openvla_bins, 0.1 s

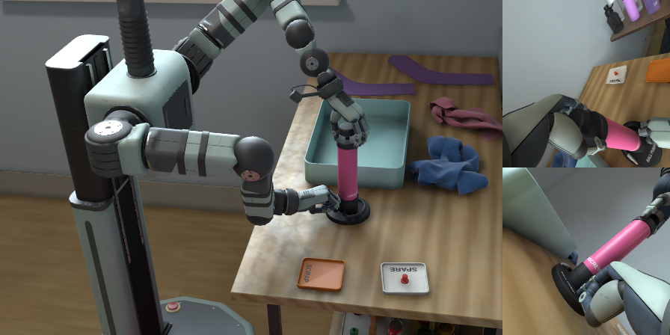R 208 106 1907, 67 55 50, 71 -65 -25, 0, tips 18 37 67, 14 41 105, 5 37 62, -9 34 56. L 229 -65 1811, 7 84 54, -78 -28 55, 42, tips 13 -11 105, 19 -66 106, 3 -66 106, -11 -57 102. Base. Camera 1158, -7 -84 -54

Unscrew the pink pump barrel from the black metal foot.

128 128 128 128 128 127 0 128 128 128 128 128 128 128 128 128 128 128 128 128 129 128 128 121 123 87 128 128 128 128 128 128 128 128 128 128 128 128 128 128 128
